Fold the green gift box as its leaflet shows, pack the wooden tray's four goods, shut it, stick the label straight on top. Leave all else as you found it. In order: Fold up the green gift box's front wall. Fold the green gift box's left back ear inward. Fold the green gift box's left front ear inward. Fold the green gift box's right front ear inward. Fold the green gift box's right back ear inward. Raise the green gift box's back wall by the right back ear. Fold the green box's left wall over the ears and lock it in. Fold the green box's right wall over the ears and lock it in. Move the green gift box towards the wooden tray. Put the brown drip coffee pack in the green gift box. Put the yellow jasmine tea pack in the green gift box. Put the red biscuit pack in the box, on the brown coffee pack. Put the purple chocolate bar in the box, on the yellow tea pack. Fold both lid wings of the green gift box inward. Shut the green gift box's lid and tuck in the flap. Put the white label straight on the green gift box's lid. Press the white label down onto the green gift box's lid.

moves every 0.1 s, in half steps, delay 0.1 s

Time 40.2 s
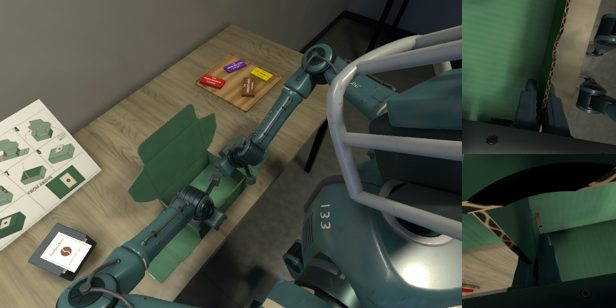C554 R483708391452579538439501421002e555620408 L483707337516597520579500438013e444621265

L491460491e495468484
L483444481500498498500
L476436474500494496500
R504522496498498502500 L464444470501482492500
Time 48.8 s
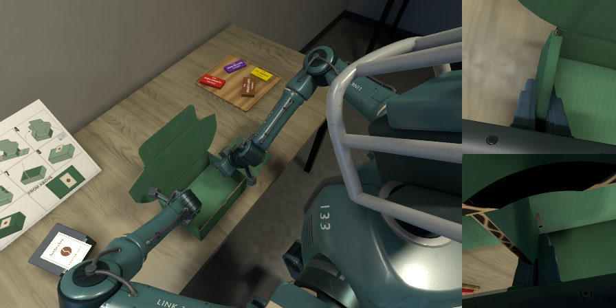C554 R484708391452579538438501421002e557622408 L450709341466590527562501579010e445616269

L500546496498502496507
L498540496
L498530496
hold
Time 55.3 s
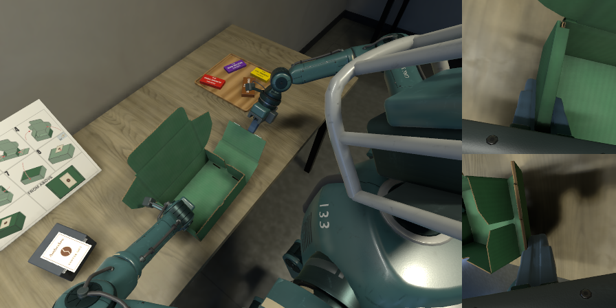C554 R509687402457585469546550573000e603617416 L450713340473590534561489578009e443620263

R460492459498502502500e464500504 L504500502492502507500
R457498457498502502508e458498503 L504500502492502507500
R455504457 L502500502494502506500
R457504459500500502513 L500500502496502504500
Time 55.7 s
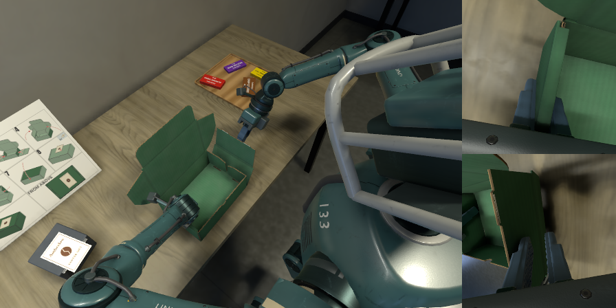C554 R501685394456584469547551572020e596616417 L450713341468591528562498579009e444620267

R458506461502500500500
R460508463502502498517
R470516474502502498500
R481520487502500502514 L502500500
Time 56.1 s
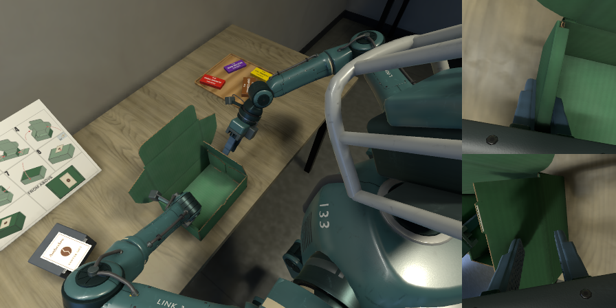C554 R492686386456585470548550572041e585617417 L450713341467591526562500579009e445619269

R488524497504500502500
R490526499504500502506
R488526497506502502500
R486528495508502503500e478500497
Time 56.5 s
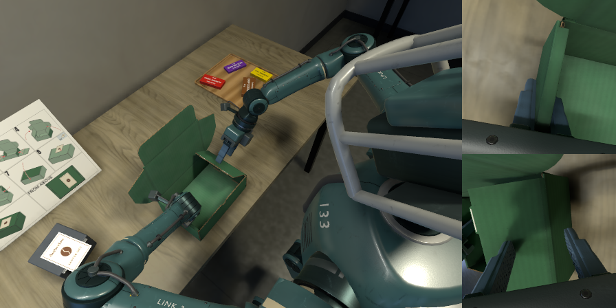C554 R489691384456585472547549574060e581618416 L450713341466591526561500579009e445620269

R486528495512504501500
R486524495518504497496
R488520493522506493500
R490518493523506491500
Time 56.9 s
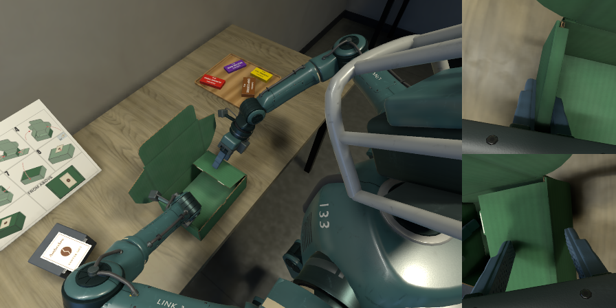C554 R486696383455587480548542577059e575618415 L450713341467591526562500579009e445619269

R494520498523506491500
R496518502523508491496
R496518504522508493500
R496522504520506493500e461498485
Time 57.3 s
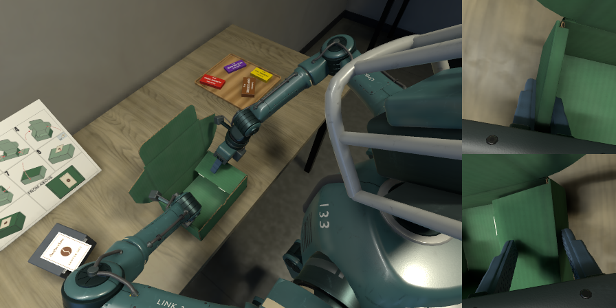C554 R485699383460592497554526580052e567617413 L450713341467591526562500579009e445619269

R498524504518506493500
R500524504518508495493
R502530504518508495500
R500534502516506495492
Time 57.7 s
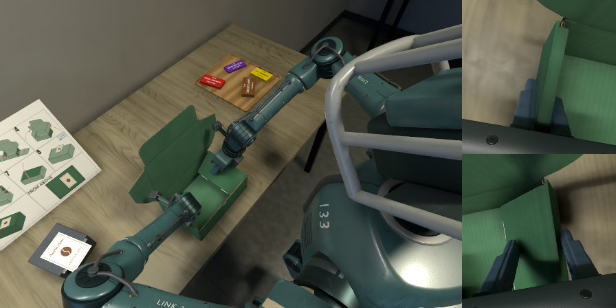C554 R484703384464592513559512580046e560617410 L450713341467591526562500579009e445619269

R500536504516506497494
R500534502512504501490
R507526508506502500492
R511514513502500500490
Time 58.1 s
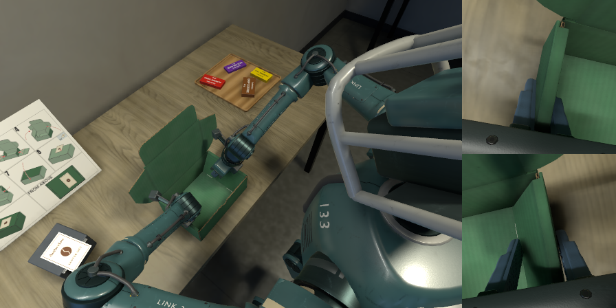C554 R484708385467591526563501578038e555621407 L450713341467591526562500578009e445619269

R509508511500500500490
R507502510500500500488
hold
hold
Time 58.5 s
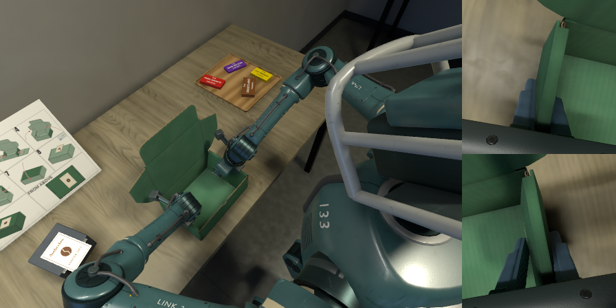C554 R486710387466590526563501577024e557622408 L450713341467591526562500578009e445620269

R504504504
R504504504502500496490
R504504504502500496490
R502504502502500498491
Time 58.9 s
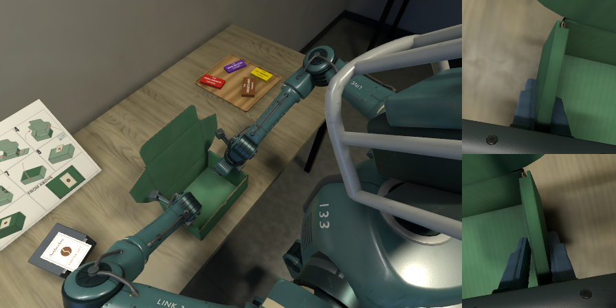C554 R486710387466590526563501577019e557622408 L450713341467591526562500578009e445619269

R500502500502500498491
R500502498502498498493
R498500498500498498495
R498498498500498500495
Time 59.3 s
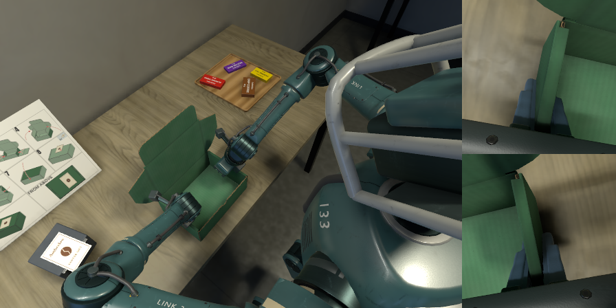C554 R486710388467590528564500577009e557622408 L450713341467591526562500578009e445619269

Re498492500
R498498496
hold
hold
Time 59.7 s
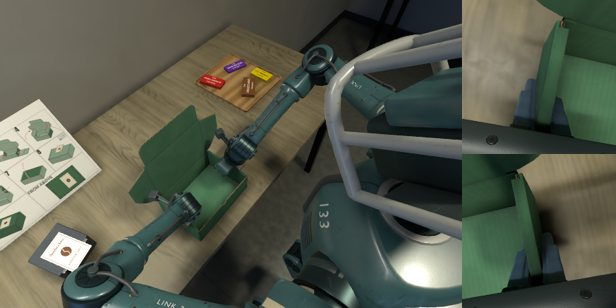C554 R486709388467590528564499577008e556621408 L450713341467591526562500578009e445619269

R500512498496498500507
R500524498
R502536500498498502507
R504542500498498500507
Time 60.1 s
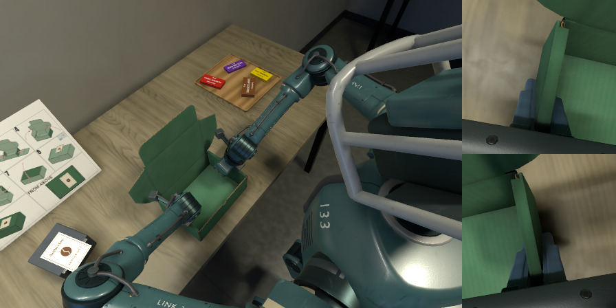C554 R486710388467590528564499577009e556621408 L450712340467591526562500578009e445619269

R506536500
R506532502
R504532502
hold
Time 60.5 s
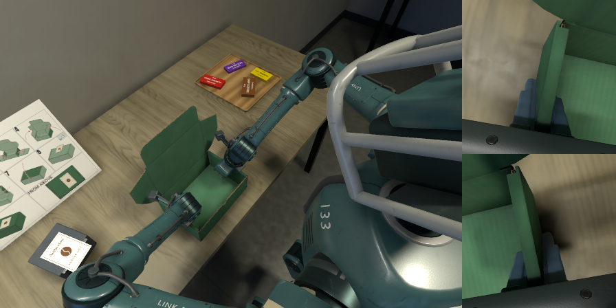C554 R486712388468591527564499577009e556623408 L450712340467591526562500579009e445619269

hold
R504522500500498502490
R502512500
R502502498 L500498504
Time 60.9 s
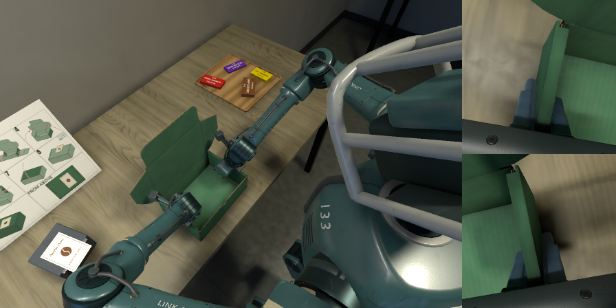C554 R486712388468591527564499577009e556623408 L450713340467591526562500579009e445619269

R500492498 L500494504
R498484500e502486502 L498486504
R496478502498498502500 L495480508
R494476508498500502500 L491478515500504500500
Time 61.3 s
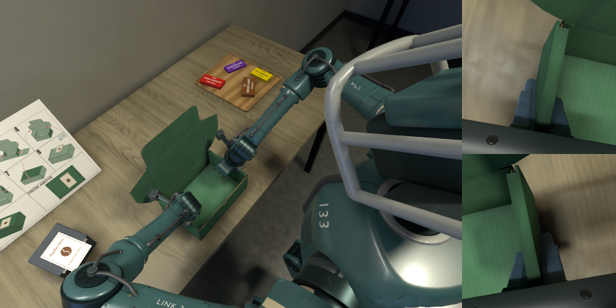C554 R487711388468590528564499577009e556622408 L450711341467590526562500578009e445619269

R489478515498502502500 L484480525
R487476521 L482478529500504500500e503480516
R487478521498502502500 L482480529500504500500
R491484511 L489488519
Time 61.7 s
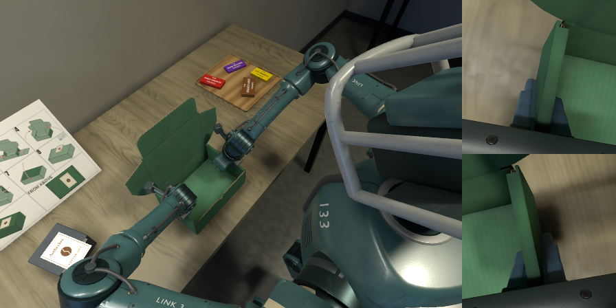C554 R485707392468590528566499575009e557619409 L447707345467591527564500577009e445615270

hold
hold
hold
hold
B500497501
